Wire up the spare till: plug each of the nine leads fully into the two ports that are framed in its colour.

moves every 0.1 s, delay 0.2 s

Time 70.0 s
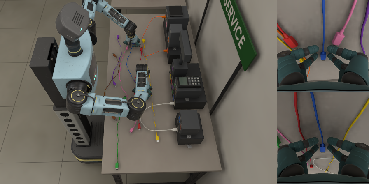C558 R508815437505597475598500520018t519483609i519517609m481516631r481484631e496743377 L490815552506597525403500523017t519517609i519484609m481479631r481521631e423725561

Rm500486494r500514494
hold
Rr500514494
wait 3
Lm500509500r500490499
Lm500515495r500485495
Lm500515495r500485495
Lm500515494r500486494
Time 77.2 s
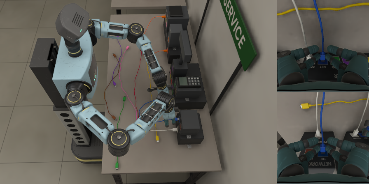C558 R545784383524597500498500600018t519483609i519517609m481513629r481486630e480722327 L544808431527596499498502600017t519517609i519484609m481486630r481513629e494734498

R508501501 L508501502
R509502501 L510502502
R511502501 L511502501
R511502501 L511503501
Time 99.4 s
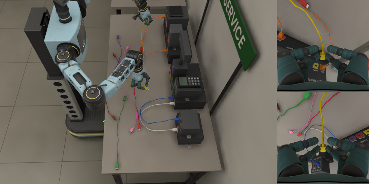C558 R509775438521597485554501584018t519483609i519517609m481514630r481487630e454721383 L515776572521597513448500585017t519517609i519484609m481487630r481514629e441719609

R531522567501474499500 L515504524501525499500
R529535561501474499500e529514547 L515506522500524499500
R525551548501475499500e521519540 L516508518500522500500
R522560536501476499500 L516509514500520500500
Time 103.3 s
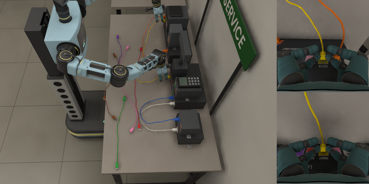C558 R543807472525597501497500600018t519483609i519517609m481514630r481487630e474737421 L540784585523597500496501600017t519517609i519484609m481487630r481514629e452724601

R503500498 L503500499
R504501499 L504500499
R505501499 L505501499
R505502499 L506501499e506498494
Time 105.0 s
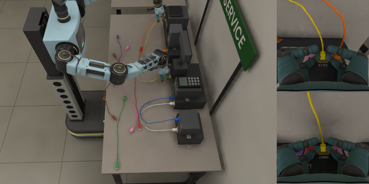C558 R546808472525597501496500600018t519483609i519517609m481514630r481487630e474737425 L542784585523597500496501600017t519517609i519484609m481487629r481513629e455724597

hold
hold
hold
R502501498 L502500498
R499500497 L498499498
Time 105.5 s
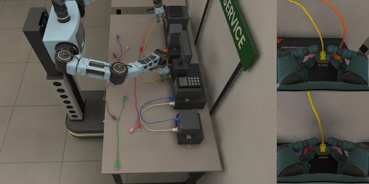C558 R546808472525597501497500600018t519483609i519517609m481513629r481487630e474738426 L542784585523597500496501600017t519517609i519484609m481487629r481514629e455724597

R499500497 L498499498
R499500497
hold
hold
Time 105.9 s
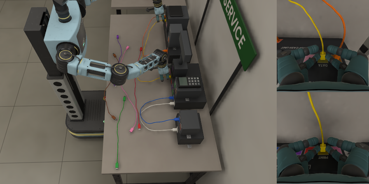C558 R546808472525597501497500600018t519483609i519517609m481514629r481487630e474737424 L542784585523597500496501600017t519517609i519484609m481487629r481514629e454723599

hold
Rm500508499r500492499
Rm500507498r500494498
hold
Rm500507499r500492500
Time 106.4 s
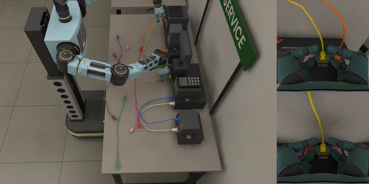C558 R546808472525597501497500600018t519483609i519517609m481516629r481485629e474737423 L542784585523597500496501600017t519517609i519484609m481487629r481514629e454723599

Rm500503502r500496502
Rm500500503
Rr500500502
hold
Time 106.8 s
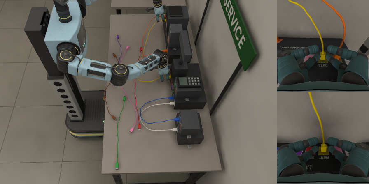C558 R546808472525597501497500600018t519483609i519517609m481523628r481479628e474737423 L542784585523597500496501600017t519517609i519484609m481487629r481514629e453723599

Rr500501501
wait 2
Lm500492499r500508499
Lm500493499r500507499
Lm500494498r500506498
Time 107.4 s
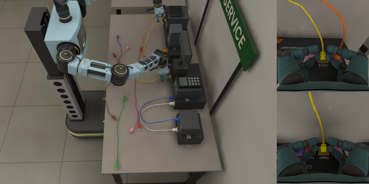C558 R546808472525597501497500600018t519483609i519517609m481521631r481479631e474737423 L542784585523597500496501600017t519517609i519484609m481487629r481514629e453723599

Lm500493500r500507500
Lm500497502r500503502
Lr500501503
Lm500500502
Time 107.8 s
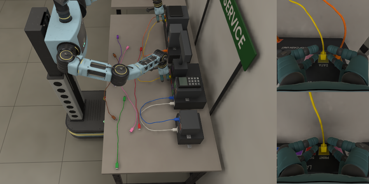C558 R546808472525597501497500600018t519483609i519517609m481521631r481479631e474737423 L542784585523597500496501600017t519517609i519484609m481479628r481522628e453723599

R499499499
Lm500501501
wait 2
R494491499 L495494499
R489481498500501500500 L492489498
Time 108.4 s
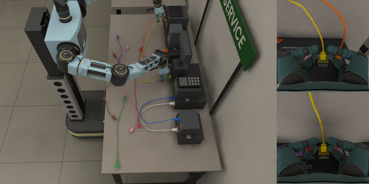C558 R546808472525597501497500600018t519483609i519517609m481521631r481479631e474737423 L542784585523597500496501600017t519517609i519484609m481479631r481522631e453723599

R484466493500505500500e499482479 L486483495
R481453487500510500500e498475474 L480482490501497500500
R479442479500517500500e497470472 L475483481501491500500
R479436471500523501500 L472487473500484500500
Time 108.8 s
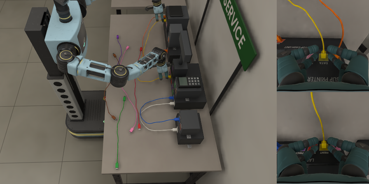C558 R543801471525597500500500600018t519483609i519517609m481521631r481479631e474734419 L539781584523597500496501600017t519517609i519484609m481479631r481522631e452722601

R476441458500527501500 L471491467500478500500
R472453445500529501500 L470494464500474500500e498492501
R468469435500531501500 L470496462500472500500
R466483429500531501500 L471496461500471500500
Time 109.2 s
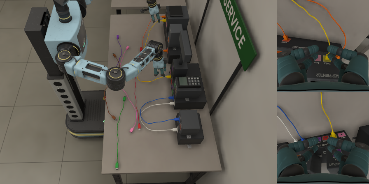C558 R534779458525597493530499596018t519483609i519517609m481521631r481479631e470723404 L529776574523597506473500596017t519517609i519484609m481479631r481522631e447720605

R465492426500531501500e465497451 L471498461500471500500
R465497426500531500500e461498454 L472499462500471500500
R465499425499531501500e459499458 L472502463500472500500
R466501426499531501500e456499462 L473505463500472500500
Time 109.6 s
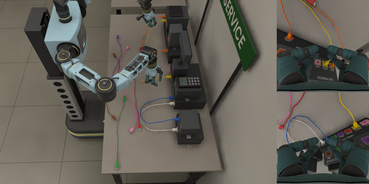C558 R523775434521597486561498579018t519483609i519517609m481521631r481479631e458721386 L519775561520597514442500582017t519517609i519484609m481479631r481522631e449717603

R466503425499531501500 L474509464500472500500
R467507426499531501500 L475514466500472500500
R469517429499530501500 L479519471500473500500
R472529435499529501500 L483522477500475500500
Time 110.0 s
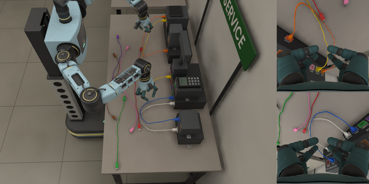C558 R512776409515597479585499553018t519483609i519517609m481521631r481479631e442721374 L510778549515597521419500559017t519517609i519484609m481479631r481522631e455718598

R478539449500526501500 L488524483500479500500
R484543463500522501500 L492523488500483500500e510508488
R490537478499516500500 L495519493500488500500e508506490
R493528487499511500500 L496514496500492500500e506504493
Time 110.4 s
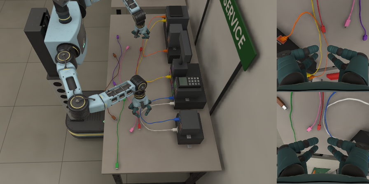C558 R504787389506597476597500524018t519483609i519517609m481521631r481479631e432724369 L506786542509597525406500535017t519517609i519484609m481479631r481522631e459722592

R496515494 L497508498
L497504499499498500500
hold
hold
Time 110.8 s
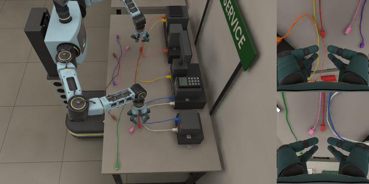C558 R502795386504597475599500514018t519483609i519517609m481521631r481479631e432725369 L505790541507596525404500528017t519517609i519484609m481479631r481522631e461723591

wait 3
L499499502
R499499502 L499500503
hold
hold
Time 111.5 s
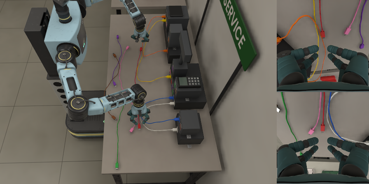C558 R502795386504597475599500514018t519483609i519517609m481521631r481479631e431725369 L505790541507597525404500528017t519517609i519484609m481479631r481522631e460723591

hold
hold
R499511500500502500500 L498506496500498500500
R499523500500504500500 L497515492500496500500
R499534500500505500500 L496528487500493500500
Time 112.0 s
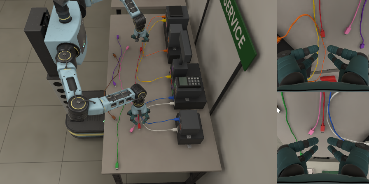C558 R502795386504597475599500514018t519483609i519517609m481521631r481479631e432726369 L505790541507597525404500528017t519517609i519484609m481479631r481522631e460723591

R499537500500504500500 L496539485500491500500
R499536500500503499500 L497545488500490499500
R498531500 L498545493500491499500
R498523500 L498538498500494499500e504516489
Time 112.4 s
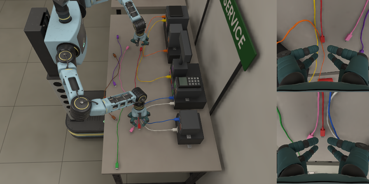C558 R502806386502597474600500509018t519483609i519517609m481521631r481479631e435729370 L504800537504597526402499520017t519517609i519484609m481479631r481522631e463729586

R498515502 L498528500
R498508507500500500500 L500517500
R498503513 L501510500
R498500517
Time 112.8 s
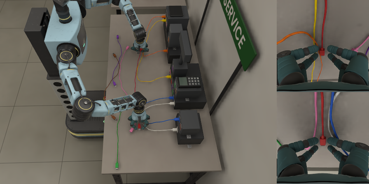C558 R502814385502597474600500508018t519483609i519517609m481521631r481479631e436730371 L504812535503596526401500513017t519517609i519484609m481479631r481522631e464733583

R498499517
R498499512
hold
hold
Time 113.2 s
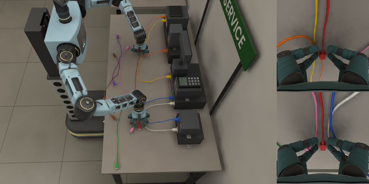C558 R502815391502597474600500508018t519483609i519517609m481521631r481479631e438731372 L504814535503596526401500513017t519517609i519484609m481479631r481522631e465734582

hold
Rm500496500r500504500
Rm500487496r500513496
Rm500485495r500515495
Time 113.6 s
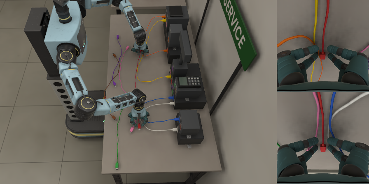C558 R501815391502597474600500508018t519483609i519517609m481521631r481479631e438731372 L504814535503596526401500513017t519517609i519484609m481479631r481522631e465734582

Rm500485494r500515494
Rm500486494r500514494
hold
hold
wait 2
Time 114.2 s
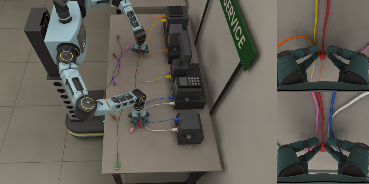C558 R501815391502597474600500508018t519483609i519517609m481513629r481486629e438731372 L504814535503596526401500513017t519517609i519484609m481479631r481522631e465734582

Lm500510499r500491500
Lm500515495r500485495
Lm500515495r500485495
Lm500514494r500485494
Lm500514494r500486494
hold
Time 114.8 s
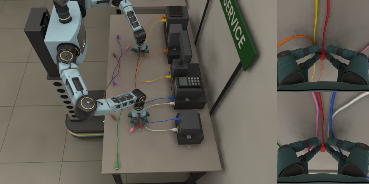C558 R501815391502597474600500508018t519483609i519517609m481513629r481486629e438731372 L504814535503596526401500513017t519517609i519484609m481487630r481514630e465734582

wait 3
R499490501 L499493501
R499479502500498500500 L500486501
R501464508500494500500e497487497 L501476501500503500500
R502452513500489500500 L503471500500508500500
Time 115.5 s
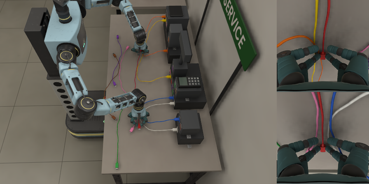C558 R501814392502597474600500508018t519483609i519517609m481513629r481486629e437731372 L504813535503596526401500513017t519517609i519484609m481487629r481514630e464734583

R504441522500481500500 L504469500500516500500
R505435528500475500500 L506471500500522500500
R508435538499471500500 L507472500500527500500
R511440547499469500500 L508472500500530500500
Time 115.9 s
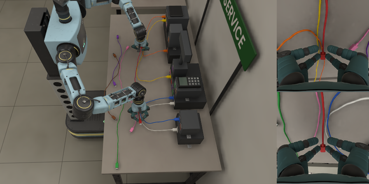C558 R503797396506597475597499523018t519483609i519517609m481513629r481486629e436726370 L506804535506597525403500524017t519517609i519484609m481487629r481514630e464729585

R516453558499468500500 L509472501500531500500
R520466565500468500500 L511473501500532500500e496484508
R523481570500468501500 L512474501500531500500e496485506
R524491573500467500500e545494534 L514474501500531500500e496484505
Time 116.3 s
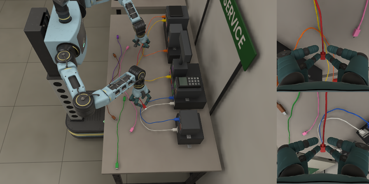C558 R507778412515596478583500556018t519483609i519517609m481513629r481486629e444722374 L509795535515597522417500556017t519517609i519484609m481487629r481514630e462724588

R524501573500467500500e544497539 L515475501500531500500
R524509573501467500500e541500542 L517476502500531500500
R523522568501468500500 L518478501500531500500
R522535561501468499500 L520480501500531500500
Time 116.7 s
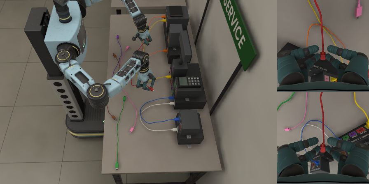C558 R516776437521597485556501583018t519483609i519517609m481513629r481486629e459721387 L514786535521597515443500582017t519517609i519484609m481487629r481514630e461719590

R519551548501468499500 L522485501500530500500
R518560535501469499500 L523491502500528500500
R519560522501474499500 L524500502500523499500
R521552513501480499500 L522508502500518499500
